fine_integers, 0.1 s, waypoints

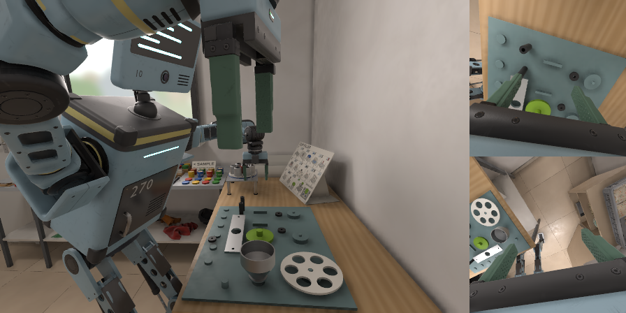R 569 -348 494, 0 0 -100, 0 -100 0, 110. L 347 409 189, 0 1 -100, 96 29 0, 86. Base. Camera 645 -591 517, -36 91 -21, 93 36 -4
56881,-34838,49355,31402,-1,58,11000,34727,40868,18850,-18693,-25173,-55,8597,0,0,0

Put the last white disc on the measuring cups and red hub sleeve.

56849,-34876,49418,31422,-12,12,11000,36103,38373,18409,-18203,-25630,54,8997,-23,3,3
